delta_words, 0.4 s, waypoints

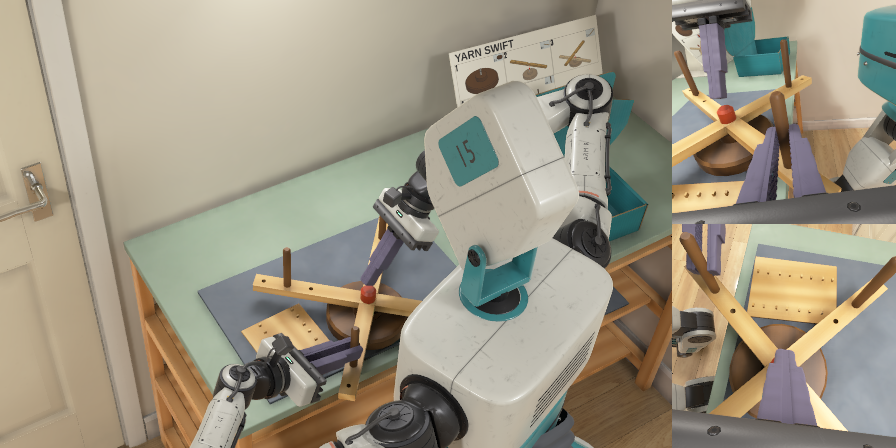R 103 1404 1261, -43 86 -26, -52 0 85, 0. L 66 1414 1098, 75 33 58, 61 -1 -79, 13. Base. Camera 2284, 2 71 71, 100 -3 0

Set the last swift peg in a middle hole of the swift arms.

R up 19 away 1 ccw 1 L left 57 up 2 away 24 tipleft 1 close 13 B500500500
